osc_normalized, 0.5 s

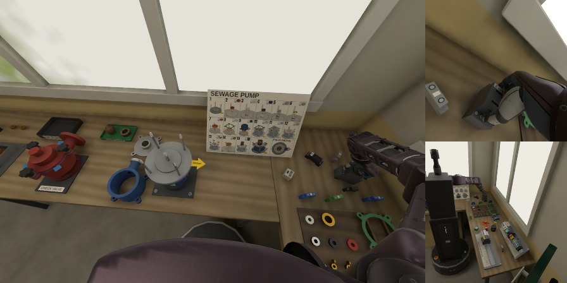R 424 -570 64, 0 0 -100, -34 -94 0, 33, tips 13 7 105, 13 69 106, 5 37 62, -9 34 55, -18 33 50. Base. Camera 122 2 668, 56 5 -83, 8 -100 0

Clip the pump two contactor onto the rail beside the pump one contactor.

[0.006, 0.000, 0.104, 0.000, 0.000, 0.000, 0.59, 0.007, 0.071, -0.014, 0.007, -0.073, -0.014, 0.000, 0.000, -0.028, 0.000, 0.000, -0.018, 0.008, 0.000, -0.022, 0.000, 0.000, 0.000]
